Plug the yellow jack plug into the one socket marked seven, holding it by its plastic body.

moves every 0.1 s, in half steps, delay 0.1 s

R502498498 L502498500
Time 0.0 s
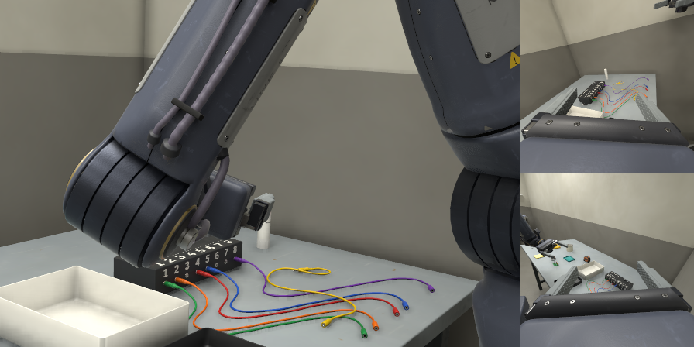C510 R578490498401508491489478597110e677450445 L489530419517512598594529481110e518456372

L505498503503504504500
L508500509505510507494
R502500500 L512502520509520515500
L520502531513530524488
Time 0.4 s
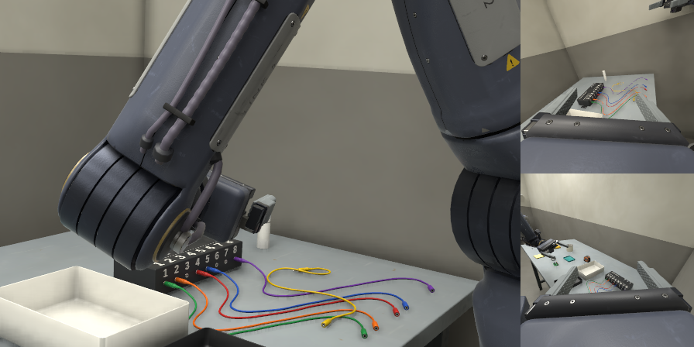C510 R578490498401509491489478597110e677450445 L490531422523509597591534475110e515457372

L526504540519538533500
L531506543521542535481
L531510543521546537500
L533514544519548537493
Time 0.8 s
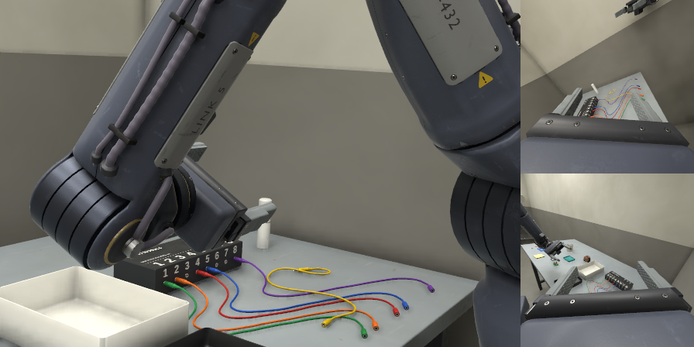C510 R578490498401509491489478597110e677450445 L495532429546505588572556459091e510461371

L533518544519546537500
L533522544521544537492
L534526546523546534500
L532530549523546534493
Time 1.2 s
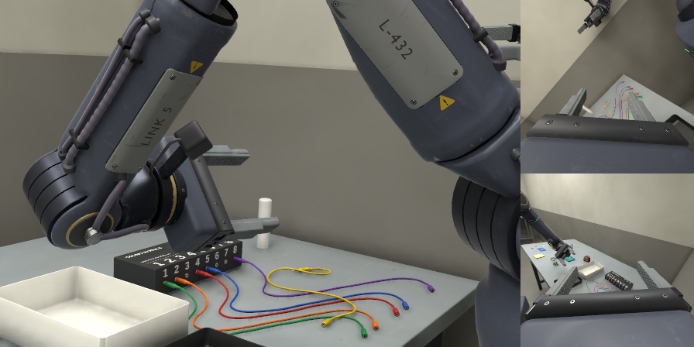C510 R578490498401509491489478597110e677450445 L502536439572509569537579451076e501468374

L529532553523546534500
L527534556523544532492
L526538562525546534500
L523538565525546534493
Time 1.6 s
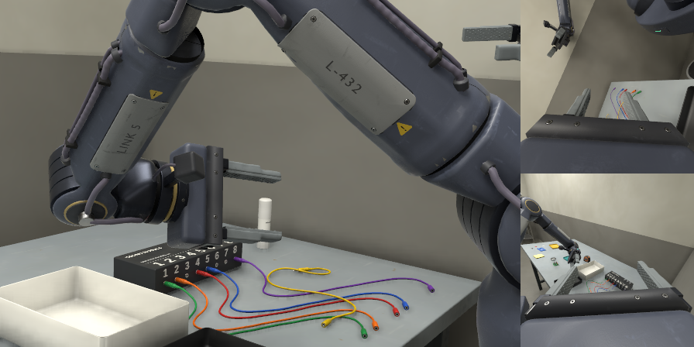C510 R578490498401509491489478597110e677450445 L508544452589518542500592460061e492477382

L522538569523544534500
L520540573523544534494
L519540578523544536500
L517538578521544537495
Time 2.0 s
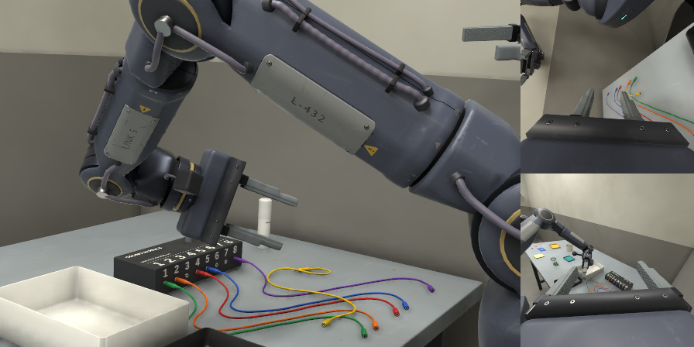C510 R578490498401509491489478597110e677450445 L512553467592536516467593483048e487486398

L517536578520544539500
L518534580520544539495
L517532578518542539500
L517532578516542542495
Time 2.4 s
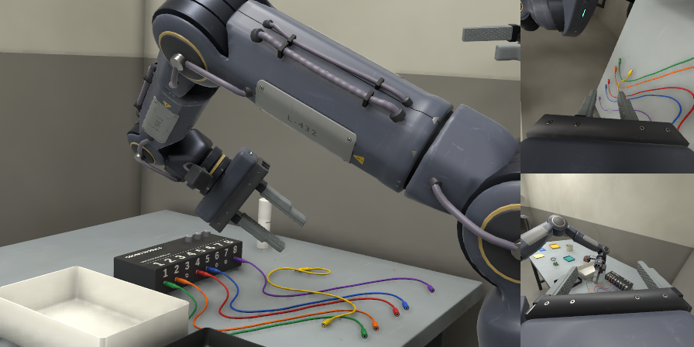C510 R578490498401509491489478597110e677450445 L516561485580560494441580512038e489492418

L517530576514544542500
L515528577514544542496
L514526573513544544500
L514524571511544545497
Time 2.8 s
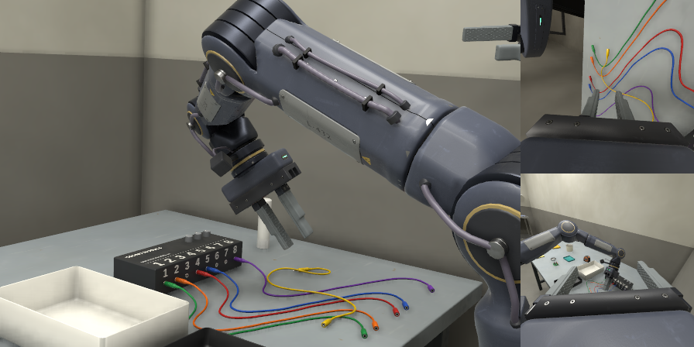C510 R578490498401509491489478597110e677450445 L519568501554582479429557541029e499495438

L513524569509544545500
L513522565506542544496
L512520563506542544500
L512518563507544546497
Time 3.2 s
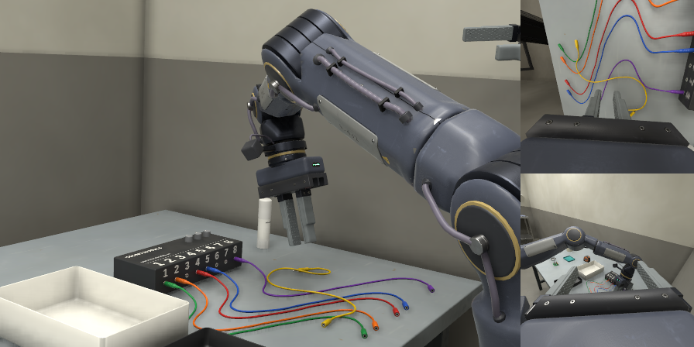C510 R578490498401509491489478597110e677450445 L522573516517595473433532567022e515498454

L510516561505544546500
L512514559503544546500
L510514553503540544500
L510512551502538542497
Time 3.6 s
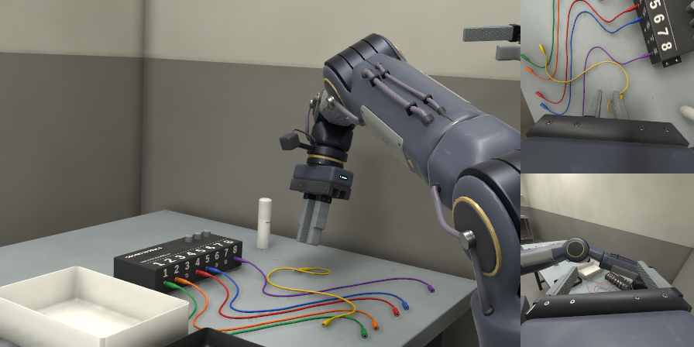C510 R578490498401509491489478597110e677450445 L525576530477594477451510587019e534504465

L508508539501532535500
L505506526500522522500
L500502512500510512500
L498500502501504506500
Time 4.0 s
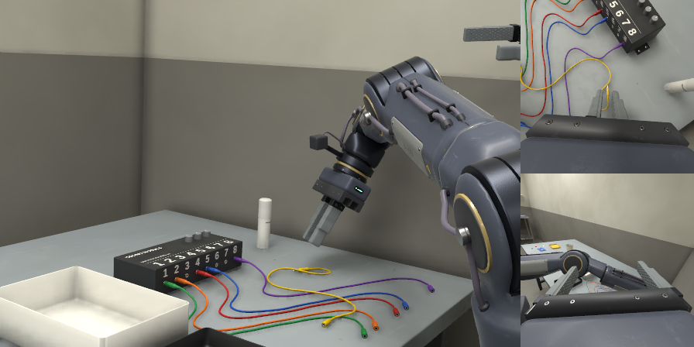C510 R579490498401508491489478597110e677450445 L526578538453587484469501595016e548510470

hold
hold
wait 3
L499498494
hold
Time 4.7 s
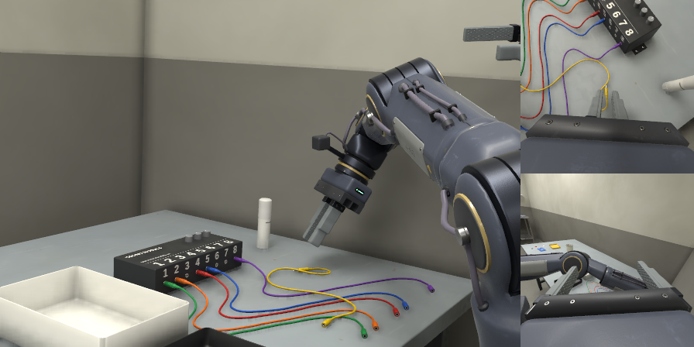C510 R579490498401508491489478597110e677450445 L526578538452586485470500595016e549510470

hold
hold
L497508496
L495520497
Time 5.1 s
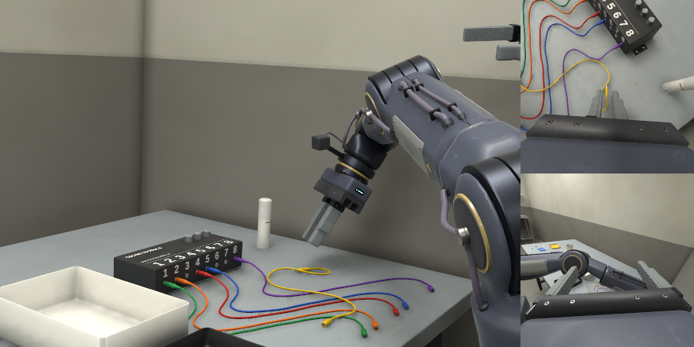C510 R578490498401508491489478597110e677450445 L526578538452586485470500595016e548510470

L491534496500500498500
L489544496
L491540498
L495532497
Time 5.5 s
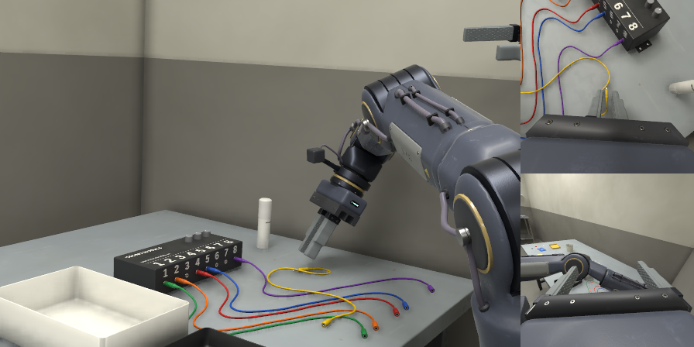C510 R578490498401508491489478597110e677450445 L524586538453587484470501595016e547515471

L498518498
L500510498
hold
hold
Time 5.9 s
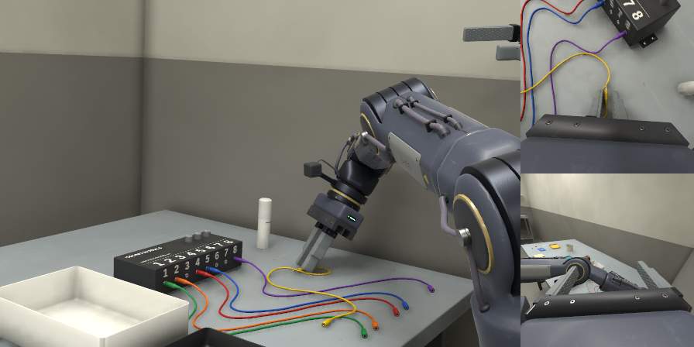C510 R579490498401508491489478597110e677450445 L524590538453587485470500595016e548517471

L499500496500502500484
hold
hold
hold
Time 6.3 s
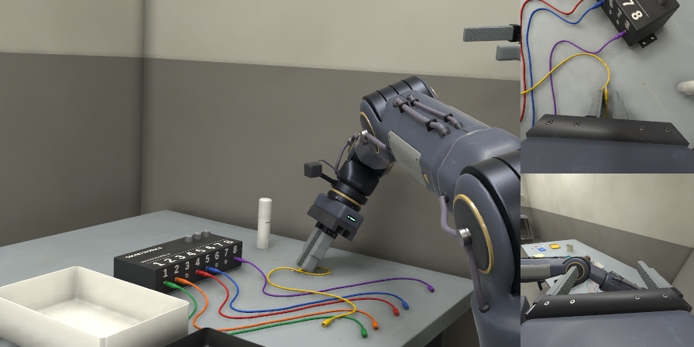C510 R579490498401508491489478597110e677450445 L524590538452587485471500596015e547516471

hold
hold
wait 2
L502500500500504500500
L502498502500510500500
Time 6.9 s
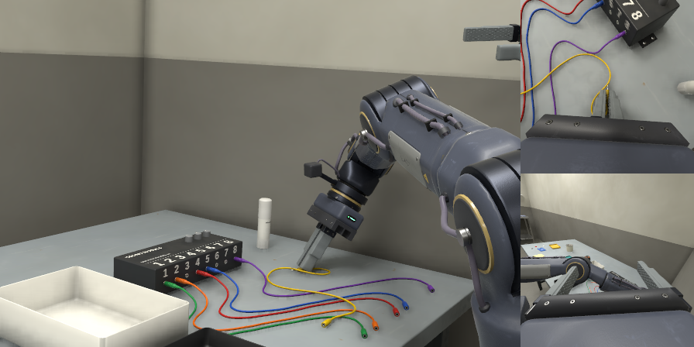C510 R579490498401508491489478597110e677450445 L524590538452587485471500596005e547516471

L505496505502522500500e484476493
L505490505502532500500
L494476501502542500500
L482466493500550500500
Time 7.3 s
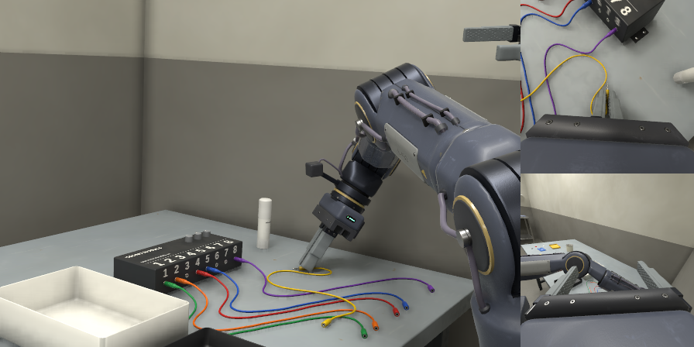C510 R578490498401508491489478597110e677451445 L525589539450587493485500599005e545511470

R499498496 L461464477500558500500
L443468460500562500500
L426478445500562500500
L416490437500560500500
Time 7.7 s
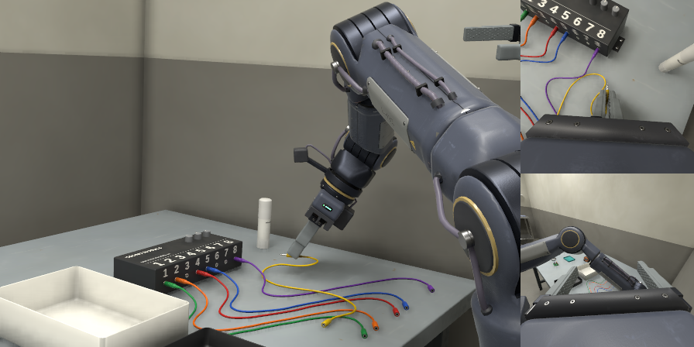C510 R579490498401508491489478597110e677450445 L517582535451586513526500597005e533492460

L424504446500548498500
L438514463500536500500
L456518484500520500500
L469518500
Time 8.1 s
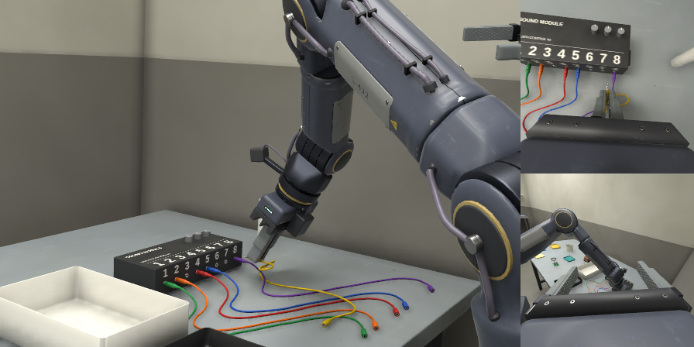C510 R578490498401508491489478597110e677450445 L501583525459586530559500581005e518482446

L481512506
L491504504
hold
hold
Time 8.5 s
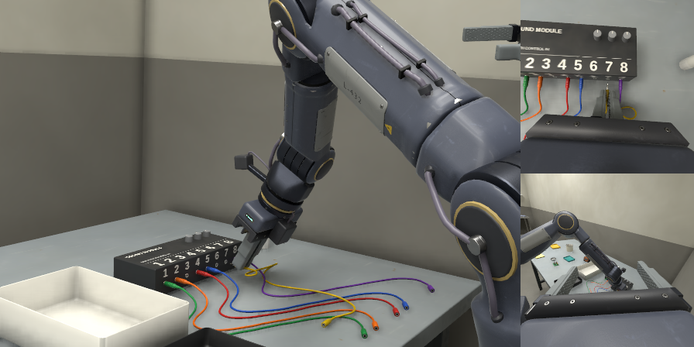C510 R578490498401509491489478597110e677450445 L496585525460586531561500579005e516485446

hold
hold
hold
L504498499
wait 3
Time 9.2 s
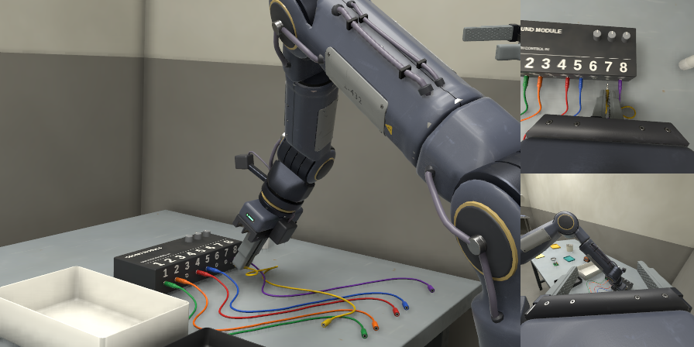C510 R578490498401508491489478597110e677450445 L497585525460586531561500579005e516485446

L498498500500498500500
L496498501500496502500
L494498501e494508501
L493496503
hold
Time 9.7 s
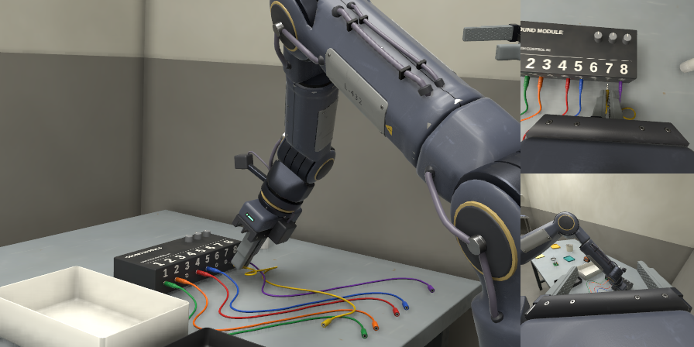C510 R578490498401508491489478597110e677450445 L496585526459586530560500580005e516485447

hold
hold
L500500500
L498500500
L496498501
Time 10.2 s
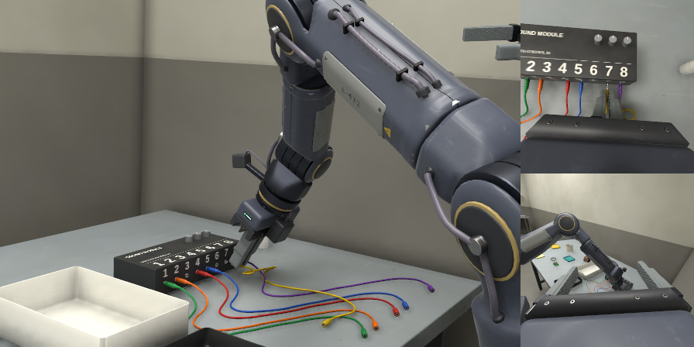C510 R578490498401509491489478597110e677450445 L495585526459586531560500580005e515486447

L496498501
L496498503
L494498503
hold
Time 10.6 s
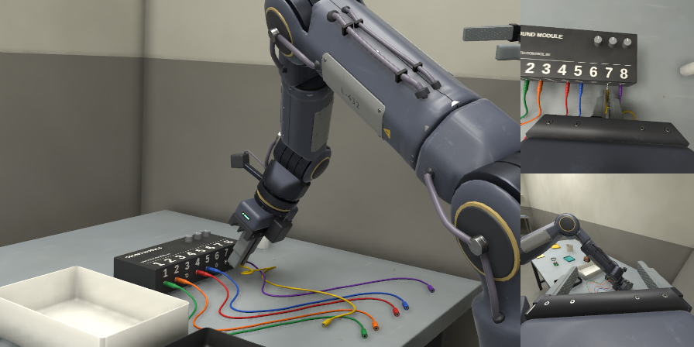C510 R578490498401508491489478597110e677450445 L494585527459586530560500580005e515486447

hold
hold
L494498503
L493498503
L491498506
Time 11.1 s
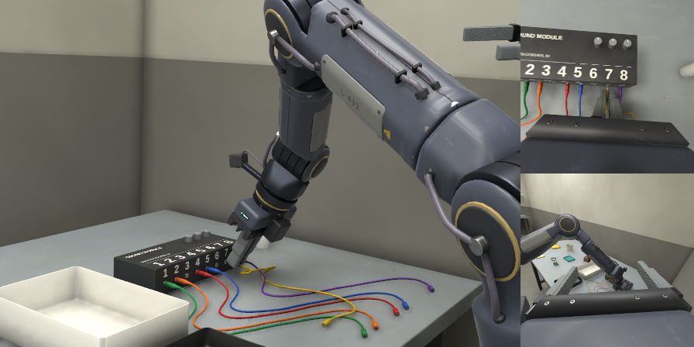C510 R578490498401508491489478597110e677450445 L494585527459586530560500580005e515487447

L491496506
hold
hold
hold
L489496506
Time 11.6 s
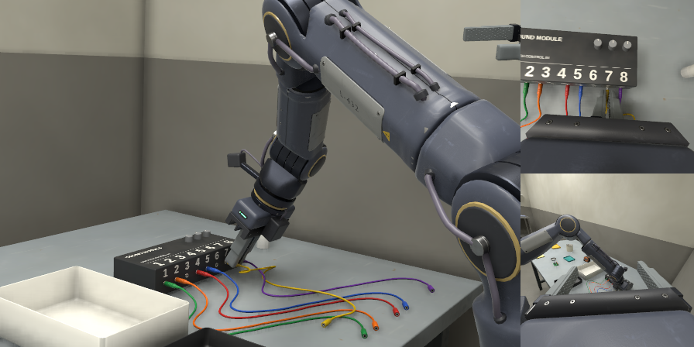C510 R578490498401508491489478597110e677450445 L493585527460587530560500580005e514487447

L485496509
L483496509
hold
L489496506
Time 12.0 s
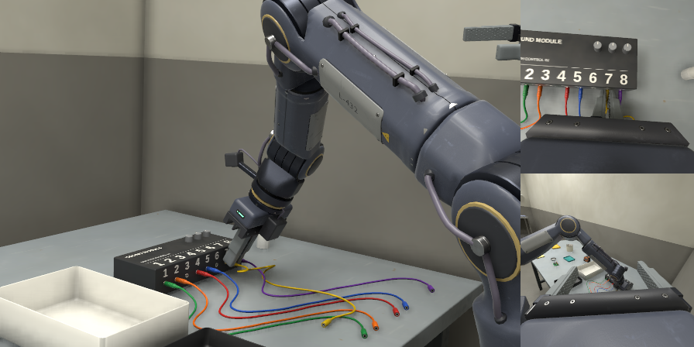C510 R578490498401508491489478597110e677450445 L492585528460587529560500580005e514488447

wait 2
L494498503
L498498500
L502498498
L504498497
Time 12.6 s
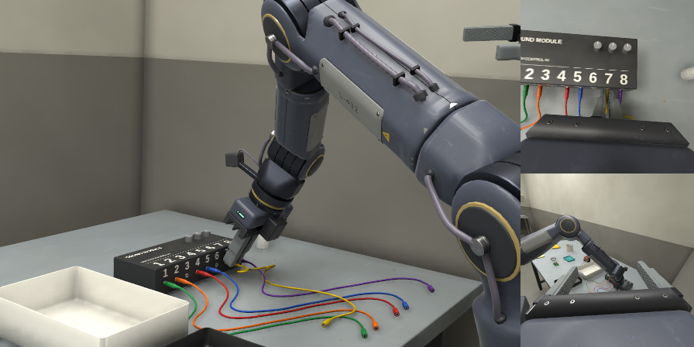C510 R578490498401508491489478597110e677451445 L492585528460586530560500580005e514488447

hold
hold
L502498498
L500498500500500500512
hold
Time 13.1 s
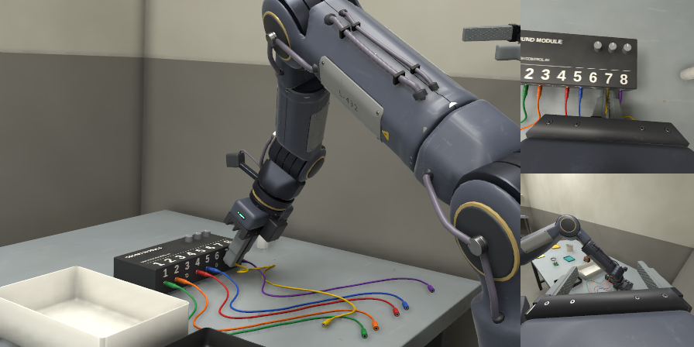C510 R578490498401509491489478597110e677450445 L492585528459586531560500580005e514487447

hold
hold
hold
hold
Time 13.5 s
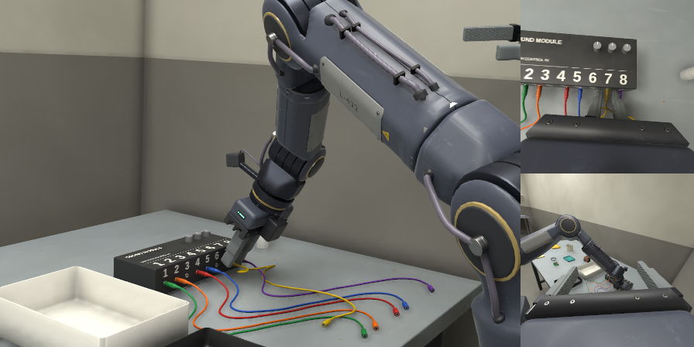C510 R578490498401509491489478597110e677450445 L492585528459586530560500580017e514488447

hold
L501492496
L507484493
L519466484502500502500
L532450477505498503500
L543436469505498505500
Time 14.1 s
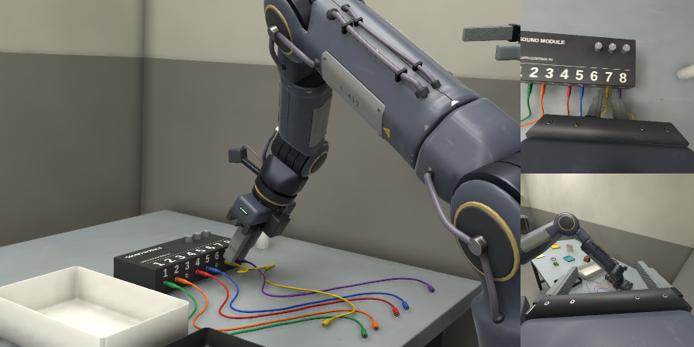C510 R578490498401509491489478597110e677450445 L494582527459586531560500580017e515484446

L546434466505498507500
L537446472503498507500
L525466481
L510484490500498502500
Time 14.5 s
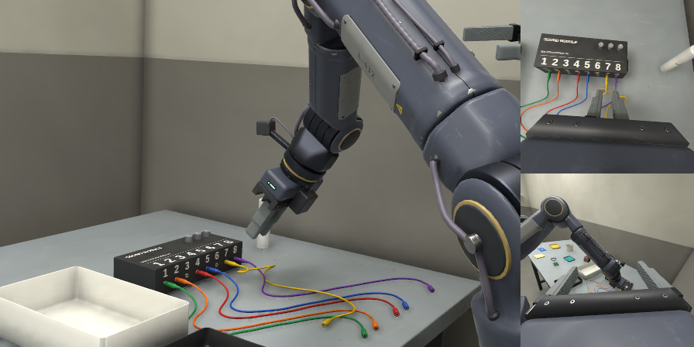C510 R578490498401508491489478597110e677450445 L503569521454582534559499581017e521473440

hold
hold
hold
hold
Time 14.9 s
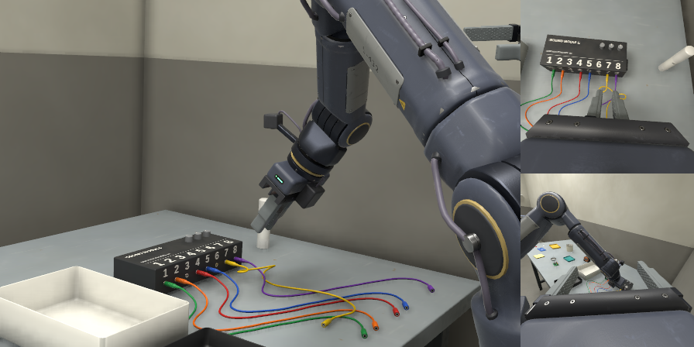C510 R578490498401508491489478597110e677450445 L504567520453582533558500581017e522471439

hold
hold
hold
hold
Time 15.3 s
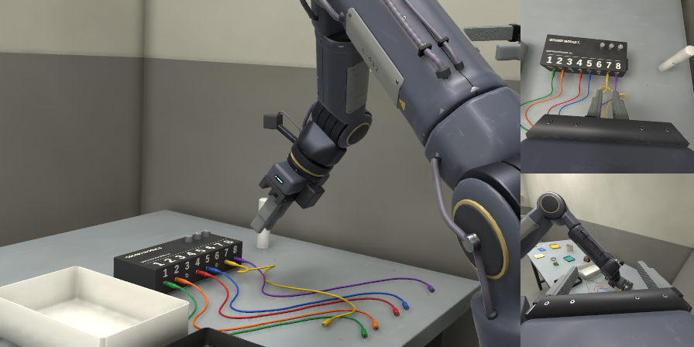C510 R578490498401508491489478597110e677450445 L504567520453582533558500582017e522471439

hold
hold
hold
hold
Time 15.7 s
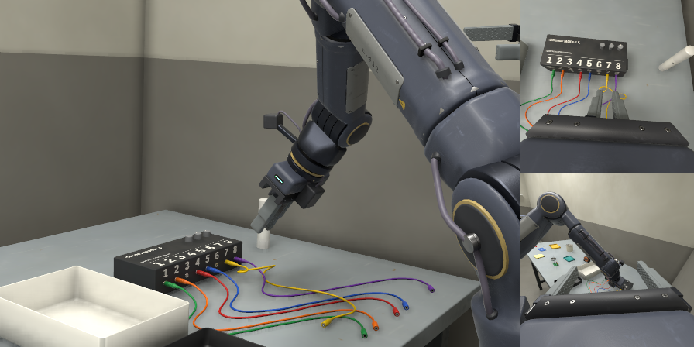C510 R578490498401508491489478597110e677450445 L504567520453582533558500582017e522471439

done
